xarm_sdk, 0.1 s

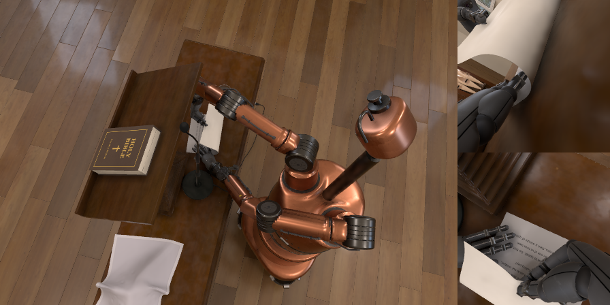R 221 -572 859, -23 84 -49, 44 -36 -82, 0, tips 12 34 106, 14 43 106, 5 37 59, -9 34 52. L 281 -453 726, 11 -27 -96, -3 96 -27, 25, tips 47 -87 62, 22 -121 81, 4 -129 86, -15 -122 81. Camera 637 95 2467, -25 -28 -93, -85 53 7
right.set_servo_cartesian([220.7, -571.7, 859.3, -120.8, -16.8, 25.4])
right.set_gripper_position(0)
right.move_thumb(11.5, 33.7, 105.8)
right.move_index(14.4, 43.0, 105.5)
right.move_middle(5.4, 36.5, 59.3)
right.move_ring(-8.9, 33.8, 52.2)
left.set_servo_cartesian([280.5, -452.9, 726.5, -164.2, 5.5, -176.5])
left.set_gripper_position(262)
left.move_thumb(46.9, -87.2, 62.5)
left.move_index(22.3, -120.6, 81.1)
left.move_middle(3.6, -128.8, 85.6)
left.move_ring(-14.8, -122.0, 81.4)

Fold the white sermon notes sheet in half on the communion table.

right.set_servo_cartesian([238.4, -585.8, 836.1, -116.0, -14.6, 24.1])
right.move_thumb(13.2, 41.3, 103.8)
right.move_index(15.1, 37.7, 103.9)
right.move_middle(5.4, 36.5, 60.0)
right.move_ring(-8.9, 33.8, 52.1)
left.set_servo_cartesian([279.2, -451.2, 722.3, -165.3, 5.5, -176.5])
left.set_gripper_position(221)
left.move_thumb(46.4, -87.0, 62.7)
left.move_index(21.7, -118.5, 83.6)
left.move_middle(4.0, -122.8, 92.1)
